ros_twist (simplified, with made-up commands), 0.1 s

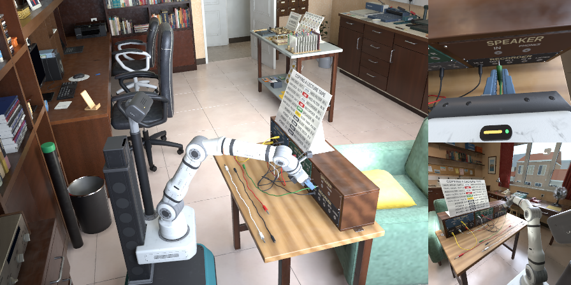R 707 -200 884, 60 10 -79, 16 -99 0, 10. Camera 257 -1567 1862, 3 88 -47, 100 -7 -7

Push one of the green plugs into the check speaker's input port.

twist: {linear: {x: 0.000, y: 0.000, z: 0.000}, angular: {x: 0.00, y: 0.00, z: 0.00}}
gripper: {position: 0.000}
